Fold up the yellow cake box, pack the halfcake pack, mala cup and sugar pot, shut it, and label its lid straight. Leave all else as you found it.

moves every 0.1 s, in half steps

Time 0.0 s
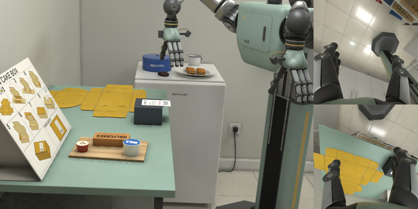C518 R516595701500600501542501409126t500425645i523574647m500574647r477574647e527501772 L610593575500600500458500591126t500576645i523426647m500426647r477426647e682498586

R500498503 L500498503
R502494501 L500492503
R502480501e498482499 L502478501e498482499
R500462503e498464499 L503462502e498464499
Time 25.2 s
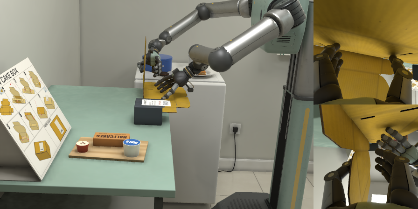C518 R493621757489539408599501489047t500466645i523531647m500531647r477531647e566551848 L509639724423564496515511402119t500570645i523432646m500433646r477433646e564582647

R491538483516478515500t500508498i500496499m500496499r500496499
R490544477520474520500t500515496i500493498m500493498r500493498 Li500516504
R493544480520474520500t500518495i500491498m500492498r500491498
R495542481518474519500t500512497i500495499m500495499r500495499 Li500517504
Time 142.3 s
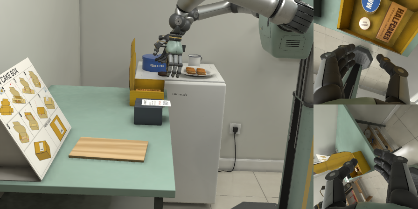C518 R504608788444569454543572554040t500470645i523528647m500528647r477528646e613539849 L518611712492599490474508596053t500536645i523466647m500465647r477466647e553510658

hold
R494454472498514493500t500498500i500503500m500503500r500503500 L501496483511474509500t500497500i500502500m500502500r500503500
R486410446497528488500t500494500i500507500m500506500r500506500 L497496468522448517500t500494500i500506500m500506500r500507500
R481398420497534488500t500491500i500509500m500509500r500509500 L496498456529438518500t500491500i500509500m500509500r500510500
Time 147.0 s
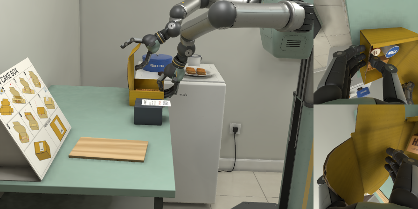C518 R472599722418556491557582499100t500440645i523556646m500557647r477557647e556532797 L511629695465590526407463502000t500511645i523490646m500493646r477495646e556535610

R496544502500500513500t500502500i500501500 Lm500505498
R496534502500500510500 Li500505499
R500520500500500507500 Lr500507498
R502504501t500501501 Lt500491496i500504499m500504499r500505498
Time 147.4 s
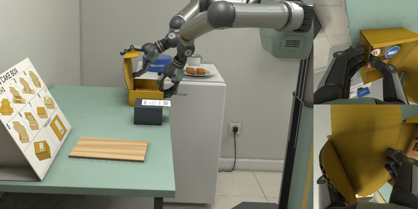C518 R470606722414551492551586499099t500440644i523557646m500557647r477557647e556536797 L511629695465590526407463502000t500510644i523490646m500493646r477495646e556535610

R507488500500498497500 Lt500497498i500501499m500501499r500502499
R509472502500500493500 Lt500500499i500499500m500499500r500499500
R506462502499500492500 Lt500501500
R509460502499500492500 Li500499500m500499500r500499500
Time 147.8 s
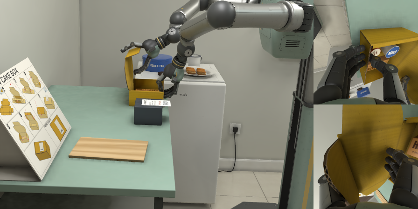C518 R471601722416554491554584499098t500442645i523557646m500557647r477557647e556534798 L511629695465590526407463502003t500512645i523490646m500492646r477494647e556535610

R536452505499500494500 Lt500501500i500498500m500499500r500498500
R568444507e510472520 L504492498t500502500i500496500m500497500r500496500
R584440509t500499500e511466519 L516462489t500507500i500491500m500492500r500490500
R582442518500500497500t500501500i500497501m500498500r500498500 L526434477t500501500i500498500m500497500r500495500
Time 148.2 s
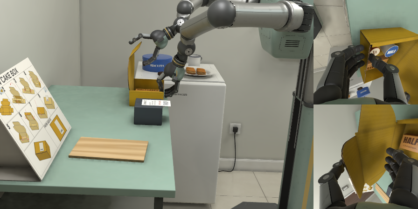C518 R483590724418556491557582499098t500442645i523557646m500557647r477557647e559528802 L512626694465590527407463502009t500515645i523486646m500489646r477490646e557533608

R550462559492500484500t500505499i500494500m500495500r500495500 L516430444503498492500t500503500i500497500m500496500r500494500
R513488604483500469500t500508499i500491500m500492500r500492500 L496440414508494486500t500505500i500495501m500494501r500494500
R491504627477498457500t500510500i500489500m500490500r500490500 L474442406508492483500t500509500i500491501m500491501r500491500
R484512626475498450500t500508500i500489500m500489500r500489500 L457444411507492480500t500510500i500490500m500490500r500490500
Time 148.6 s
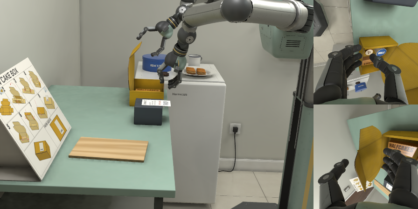C518 R489587742431571484573568491084t500448645i523548646m500550647r477550647e571527821 L511612677471591529405470497020t500520645i523480647m500482647r477482646e567527594

R475522612474500442500t500507500i500488500m500488500r500488500e528500532 L441450426509492479500e515476487
R468534591474502435500t500506500i500488500m500488500r500488500e489480484 L429456438509492479500i500497500
R467536553480502441500t500506500i500488500m500488500r500488500e461470449 L429466458507494485500m500498500r500498500
R469532517487502455500t500507500i500488500m500488500r500488500e445472424 L440480479504496488500i500501500
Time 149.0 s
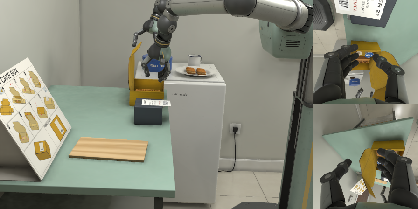C518 R483594762467589469594528481063t500455645i523534647m500536647r477536647e572524821 L497602664482592534402485490034t500527645i523473646m500475646r477475647e568522594

R473532502489502461500t500508500i500495500m500494500r500490500e436482406 L447486490503496490500i500501500
R474532500491504463500t500510500i500495500m500495500r500495500e434492389 L450484492502494491500
R483520499494504475500t500511500m500496500r500496500e450500408 L441484498503494490500e459488572
Rt500501500i500499500m500499500r500499500 L429490503503496490500
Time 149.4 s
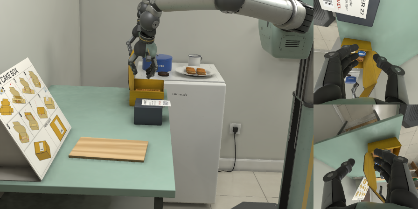C518 R477600762490593464598502478046t500465645i523527647m500528647r477527647e560521802 L484600663489593536401494486035t500527645i523474646m500475646r477474647e560520606

Rt500504499i500496499m500496499r500496499 L437490510503496492500
R504498505500500500500t500503500i500499500m500498500r500499500 L459490511501496496500
Rt500505500 L480494503500498497500
Rt500505500 L494498498
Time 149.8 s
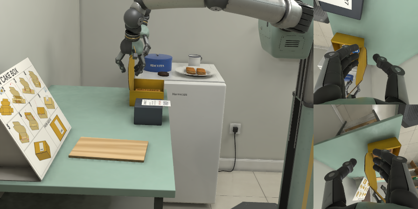C518 R477600763491593464598501478040t500468645i523525646m500526646r477526646e559521802 L473598665494593537401499485035t500527645i523474646m500475646r477474647e553520622

Rt500502500i500499500m500499500r500499500
R505498496t500506498i500496499m500497499r500496499
Rt500501500i500499500m500500499r500499500
Rt500501500i500501500m500501500r500501500
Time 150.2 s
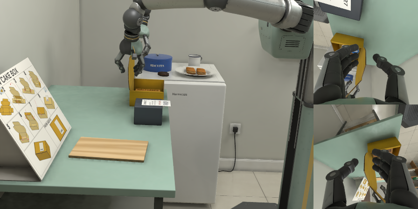C518 R477600763491593464598501478034t500473644i523524646m500524646r477524646e559521802 L473599664494593537401499484035t500527645i523474646m500475646r477474647e553520623

hold
L506498499
hold
L506498499
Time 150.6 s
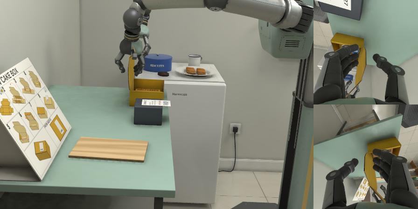C518 R477600763491593464598501478036t500472645i523525646m500525646r477525646e559521802 L473598664493593537401499484035t500527645i523474646m500475646r477474647e553520622

L506498499
R506498499
hold
R504500495t500501500i500499500m500499500r500498500 L505500504t500498500i500502500m500501500r500502500
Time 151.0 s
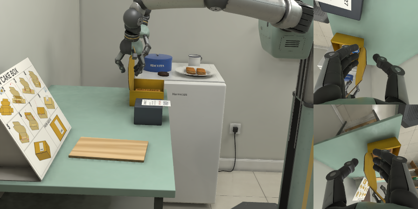C518 R477600763491593464598501478036t500472645i523525646m500525646r477525646e560521802 L473598664493593537401499484035t500527645i523474646m500475646r477474647e553520622

R499506482498498499500t500504500i500496500m500496500r500496500 L503508515t500495500i500505500m500504500r500505500
R497514468500496497500r500496500 L501514528501502498500
R495516461t500504500i500496500m500496500r500496500 L499518534500502497500t500496500i500504500m500504500r500504500
R495516461500498497500t500500501i500501500m500501500r500501500 L499518534500500497500t500495499m500502500
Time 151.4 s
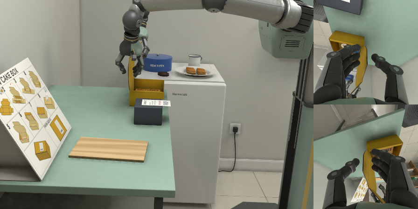C518 R476603757492593464598500480029t500476645i523522646m500522646r477521646e557523796 L473601669495593537401500485027t500523645i523479646m500478646r477479647e552522627

R495516464500496497500t500504499i500498500m500498500r500498500 L502516534500500497500t500499500
R497514468t500501500i500499500m500499500r500499500 L502512530t500498500i500501500r500501500
R501506478500502500500t500504500i500496500m500496500r500495500 L505506516500498500500t500493498i500504499m500504499r500504499
R508500493500506500500t500504500i500496500m500496500 L508502503500494500500t500497500i500503500m500503500r500503500
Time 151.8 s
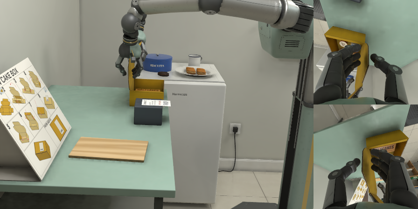C518 R474606751494593463598498481025t500477645i523520646m500520646r477520646e554525790 L472604676496593537401502485022t500520644i523481646m500480646r477481646e550524632

R510498500500506500500i500496500m500496500r500496500 L508500499500494500500t500496500i500504500m500504500r500504500
R507498500500506500500t500504500i500496500m500496500r500495500 L510498500500494500500t500497501i500504501m500503501r500504501
R506500499500508500500t500504500i500496500m500496500 L507498500500492500500i500504500m500504500r500504500
R507500500500510500500t500504500i500496500m500496500r500495500 L507500500500490500500t500496500i500505500m500504500r500505500
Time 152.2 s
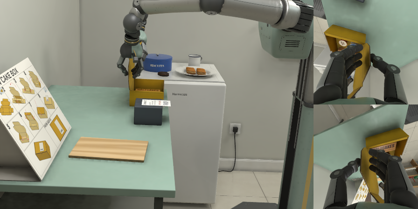C518 R475606750492593464597498476016t500482645i523516646m500516646r477514646e555525793 L473604676494593537402502480014t500516645i523485647m500484647r477485647e551524629

R514500498501522498500t500504500i500496500m500496500r500495500 L514502501500478500500t500495500i500505500m500505500r500505500
R518496496501534498500t500504500i500496500m500496500r500495500 L520500503500466500500i500505500m500504500r500505500
R521494496502540501500t500501500i500496500m500496500r500495500 L522496504500460500500t500501500i500505500m500505500r500501500
R519496495502540501500t500499500i500496500m500496500r500500499 L521496506499460502500i500505500m500505500
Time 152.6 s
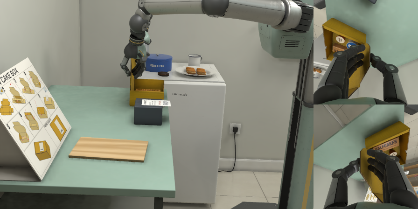C518 R478606750485593467589498455010t500484645i523511646m500511646r477511647e558526801 L475604676486593534409502458007t500514645i523491647m500489646r477488647e553526619

R516496492500540500500i500496500m500496500r500500499 L520498507499460502500i500505500m500505500r500500499
R516498489500540500500i500496500m500495500 L517498511498460499500m500505500
R516498489500540500500i500496500m500495500 L514498511498458499500t500493498i500502499m500501499r500504499
R514496488500540500500t500506498i500499499m500499499r500497499 L516498512500460500500t500486495i500504498m500503498r500508498
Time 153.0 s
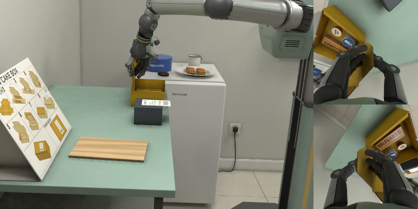C518 R480606748475593474571499430008t500480646i523507646m500506647r477513647e561528807 L478604678477593527426501432006t500518646i523495647m500494646r477486647e555528614

R515498487500540500500t500513495i500497498m500498498r500494498 L516498512500460500500t500480491i500506496m500505496r500511496
R515498484500540500500t500519492i500495497m500495497r500491497 L515498514500460500500r500511496
R512498484500538500500t500519492r500490496e491496483 L511498516500460500500t500485493i500504498m500506498r500512496e493498520
R511498483501540498500t500514494i500496499m500495498r500489496 L511498516499460502500m500508497r500510496
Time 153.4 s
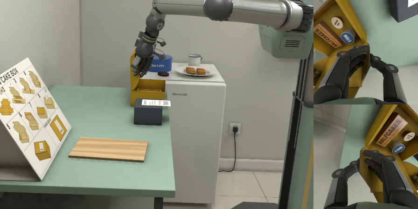C518 R483606745469593482547499412000t500488643i523502644m500505645r477511646e561529807 L481604680470593519450501413000t500511644i523499644m500495645r477490646e555528615

R509496482501540498500i500497499m500493497r500490496 L509498517499460502500
R509498479500540500500r500490496 L510498520500458500500t500487494
R508498476500540500500i500497499m500491496 L509498522498458499500i500504498m500507497
R508498473501540498500r500493497 L505498526497460500500e486486555
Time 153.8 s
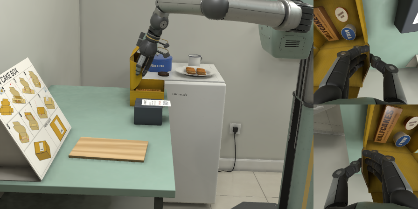C518 R484606742465593493519499402000t500488643i523502644m500504645r477507645e558529801 L482604684466594508479500402000t500511644i523499644m500495645r477492646e552528622

R504498472502540501500t500512495i500496498r500495498e478492443 L501498528499460502500r500507497e485480562
R502500474502536504500m500493497r500497499e483482449 L500498526499464504500i500506498r500505498e488498554
R512504484501520516500i500494497r500499500e497490488 L513504515501480516500i500507497r500503499
R525508491500506530500 L526510505501494528500r500501500
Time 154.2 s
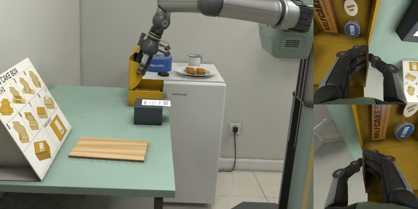C518 R484607738460592503494500400000t500487644i523503645m500503645r477504644e555526794 L483605688460592498503500400000t500512644i523497645m500496645r477495645e551527629

R531512496500500536500 L532514502500500536500
R531516496500500536500r500497499 L533516503501502538500
R528518496500498536500 L530518503500502536500
R527520498502498537500i500493497e509538522 L526522502500502536500i500508496m500505498r500504498
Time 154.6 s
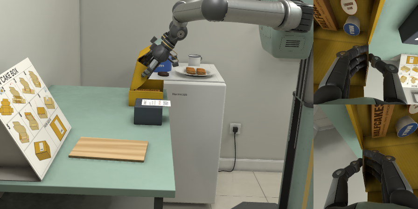C518 R490610737437578503493499400000t500487644i523503644m500503645r477504644e558530802 L488608688437578499504501400000t500512644i523497645m500496645r477495645e552531621

R524524498502498537500 L526524502500502536500
R523524500500496536500 L524524501499504534500
R520524503504490534500 L522526497496510532500
R520524507511486529500e511502519 L519524492491514528500e504510485
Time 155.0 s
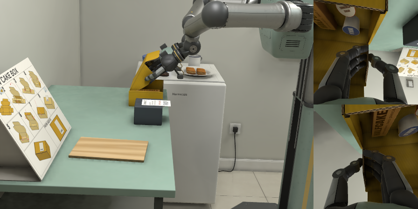C518 R494614737419559502497499400000t500487644i523503644m500503645r477504644e560538806 L493612688419559501501502400000t500512644i523497644m500496645r477496644e553537619

R517520508513484523500 L516520489489516524500e504486488
R514516508511484519500 L513516487488516519500
R510510507509488512500 L509510489490512513500
R507508508507492508500t500512495i500491496m500493497 L506506489494508508500t500487494i500510496m500506497
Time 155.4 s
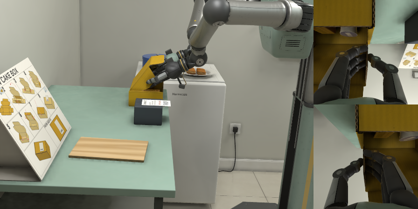C518 R496617739412547497507506400000t500488644i523504645m500504645r477504644e560530806 L495615687412547505491494401000t500511644i523496645m500495645r477495645e553532618

L505504491
Ri500488495m500491496 L503502492496500502500t500488495i500512495m500508497
R502502507
Lt500489495i500513494m500508496
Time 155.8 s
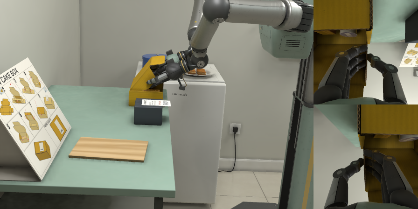C518 R497617739411546496508507401000t500488644i523505645m500504645r477504645e559527804 L495616686411545506489493401000t500511644i523495645m500495646r477495645e553531618

L503498500500500500500
hold
hold
hold
Rt500510496i500488494 L502498501500500500500
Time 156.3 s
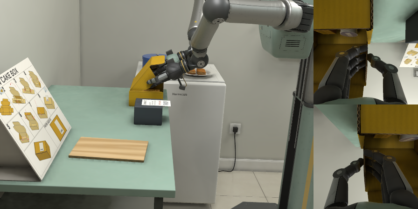C518 R497617739411546496508507401000t500488644i523504645m500504645r477504645e559527804 L495616687411546507489494401000t500511644i523495645m500495645r477495645e553531618

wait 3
L502498501500500500500
Li500513494r500502499
hold
L503498500
Ri500487493
Lt500494498i500507497m500504499r500501500
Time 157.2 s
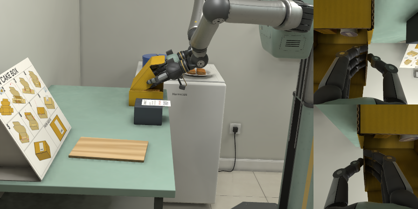C518 R497617740411546496508507401000t500487644i523504644m500503645r477503644e559527804 L495616687411546507489495401000t500512645i523495645m500495646r477495645e553531618

Lt500501500i500501500m500501500r500501500
Li500499500m500499500r500499500
hold
Lt500501500i500499500m500499500r500498500
Lm500499500
R502502504503500500500 Lt500505500i500495500m500495500r500495500
Lt500507500i500488500m500489500r500491501
Lt500505500i500487500r500491501
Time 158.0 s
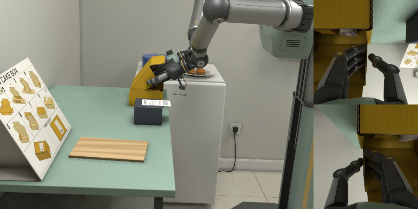C518 R497617740411546496508507401000t500487644i523504644m500503645r477503644e560527804 L495616687411546507489494401009t500516645i523489645m500489646r477490645e553531618

Li500492501m500493501r500493501
Li500498501r500496501
hold
L526498495496510495500
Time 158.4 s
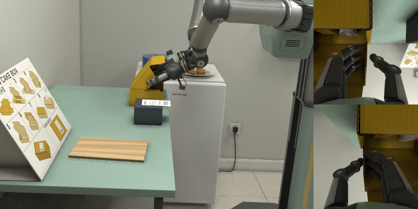C518 R497617740411545496508507401000t500487644i523504644m500503645r477503644e560527804 L495616687411546507489494401019t500519645i523482646m500482647r477483646e553531618

L569498485494526485500r500499500e524446456
L580492468494534475500e549440414
L558486451496536466500e574452385
Ri500486492 L527478442496538459500e590470377
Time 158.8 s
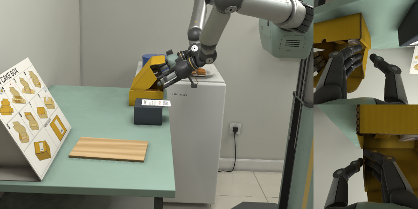C518 R497617740411545496508507401000t500487644i523503644m500503645r477503644e560527804 L508615681424561523467494406019t500519645i523482646m500482647r477482646e563520602

L504474432494536455500e591494388
L493466437491536463500t500504500i500496500m500496500r500497500e572508419
L491462455486540476500t500507500i500493500m500493500r500493500e543502457
L493460477479544491500t500510500i500490500m500490500r500490500e516488489
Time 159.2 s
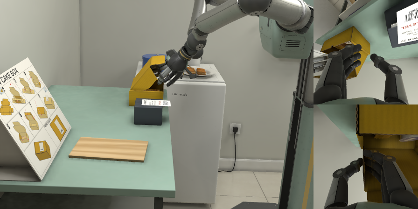C518 R497617740411545497508508401000t500487644i523503644m500503645r477503644e560527804 L508609669450579536440499420025t500522645i523479646m500479647r477480646e578519584

L494456495476546502500t500511500i500489500m500489500r500489500
L493454502474548508500t500509500r500492500e494480511
L495454504474548510500e493484512
L495456504475548509500
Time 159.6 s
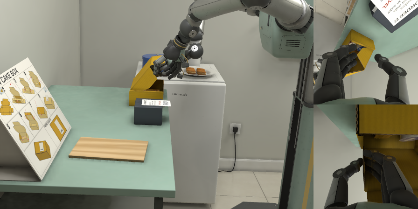C518 R497617740411545496508507401000t500487644i523503644m500503645r477503644e559527804 L507599668460584536417482448045t500532645i523469647m500469647r477469647e579515585

L495456504475548509500
L495456506475548509500
L495458506475548509500
L492462524476542504500
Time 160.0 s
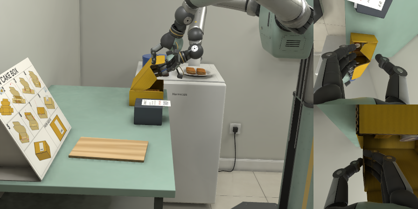C518 R497617740411545496508507401000t500487644i523503644m500503645r477503644e560527804 L506590669467588534406470486047t500533645i523469647m500469647r477469647e577507589

L485470552477528497500e454452583
L479480583477514490500e434452621
L477490606478502483500e427466651
L476500613480496480500e431482664
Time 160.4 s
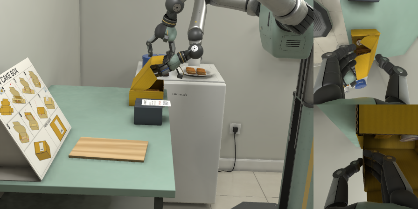C518 R497617740411545497508508401000t500487644i523503644m500502645r477503644e560527804 L502586685477595522403476504047t500533645i523469647m500468647r477469647e565498613

L480510608482494481500
Rt500506498i500493497m500496498r500500499 L487520586487496487500
Rt500499500i500499500m500499500r500499500 L496536555
R527500501502490494500i500501500m500501500r500501500e505484509 L500534523
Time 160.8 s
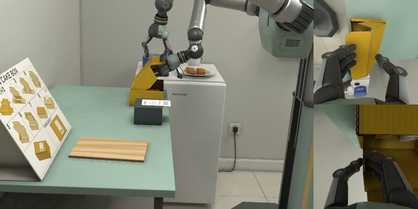C518 R497617740411546496508507401000t500486645i523504644m500503645r477503644e559527804 L499591704487598512401487503047t500533645i523469646m500468647r477469647e557499640

R572498502504474485500t500499500e528460539 L504518505
R582488515504464475500i500501499m500501499r500502500e559456584
R558480540503462467500t500499500i500502500r500502500e589466614
R525476560502462461500t500495500i500509502m500509501r500509502e601478611
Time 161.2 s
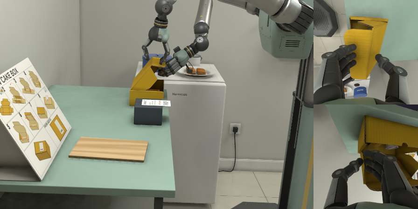C518 R511616744423561478531506405002t500485645i523504644m500504645r477504644e572519820 L499593705487598513401486503047t500533645i523469646m500468647r477469647e556501641

R502474572504464455500t500496500i500510502m500511501r500510502e596492592
R486480570511466463500i500509502m500510502r500509502e570512564 Li500499501
R474488550516464482500t500499500i500506501m500506501r500506501e534524534
R464498530520460500500t500501500e507532513 Li500499501
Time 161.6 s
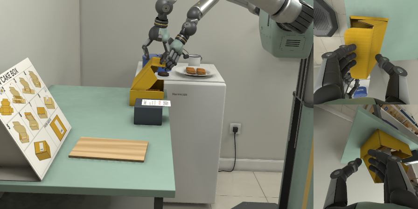C518 R509613757448578465557502418016t500481645i523514646m500515646r477514646e588521835 L499593705487598512401486503047t500533645i523469647m500468647r477469647e556501641

R458504515523458513500t500501500m500502500e495536504
R457506510524456521500e486530495
R457506507523456523500e481516488
R455506506523456523500e480520487
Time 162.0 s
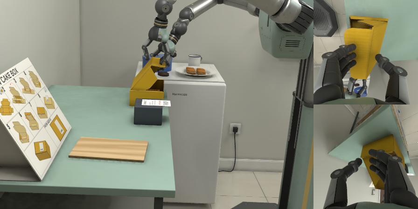C518 R500615760450578461579523443017t500482645i523516646m500516646r477516646e586526835 L499593705487598512401486503047t500533645i523468647m500468647r477469647e556501641

R455508506524456524500e477518484
R457508507524454524500
R456508504523454523500 L502500497i500499500
R450512499520460520500 Li500500499
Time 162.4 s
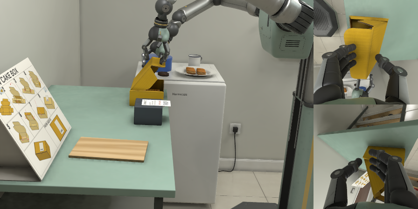C518 R489617761451576458587544479017t500482645i523516646m500517646r477516646e581528831 L499593705487598513401486503047t500533645i523468647m500468647r477469647e556501640

R439512488517468518500
R426518475511478509500
R411522462
R401524451501500498500
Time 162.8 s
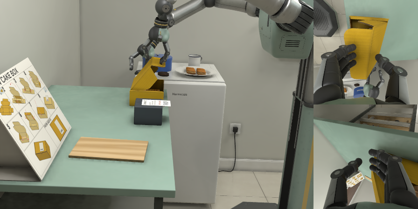C518 R472621757453576456586551498017t500482645i523516646m500517646r477516646e568531819 L499593705487598512401486503047t500533645i523468646m500468647r477469647e556501640

R399526447500502497500
R421524432 Li500500501
R456520406
R481518390500502500500
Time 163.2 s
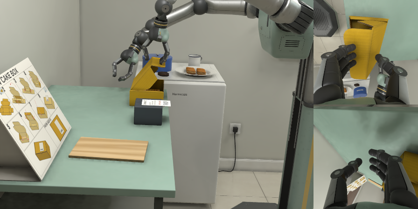C518 R454627742454577455587550498017t500482645i523516646m500517646r477516646e556540797 L498594705487598512401486503047t500533645i523468647m500468647r477469647e556501640

R494516384e474522406
R501514384
R505514392
R507512412
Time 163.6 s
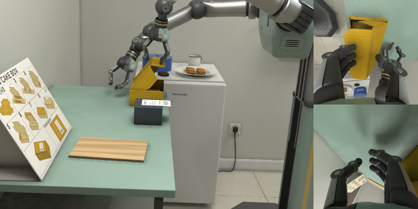C518 R453631717454577456587550498017t500482645i523516646m500517646r477516646e551544779 L499593705487598513401486503047t500533645i523469647m500468647r477469647e556501640

R513506434
R514502463
R513500480
R509500489
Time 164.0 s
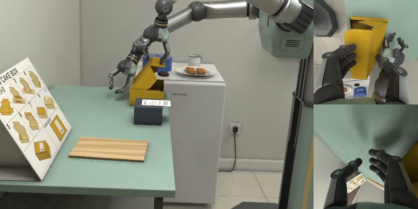C518 R455632707454577456586550497017t500482645i523516646m500517646r477516646e550545773 L499593704487598513401486503047t500533645i523469647m500468647r477469647e556501640

hold
hold
hold
R507498500 L509512505i500499500
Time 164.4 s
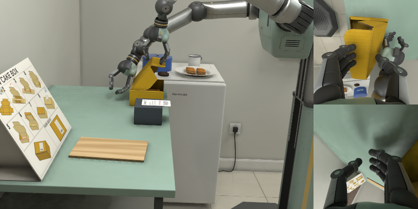C518 R455632706454577456586550498017t500482645i523516646m500517646r477516646e550545773 L499594704487598513401486503047t500533645i523469647m500468647r477469647e556501640

R510498503500498500500 L515524507499498502500
R510496503 L515526507500498503500
R510496503500498500500 L512524504502498504500
Rr500501500 L508526499502500507500
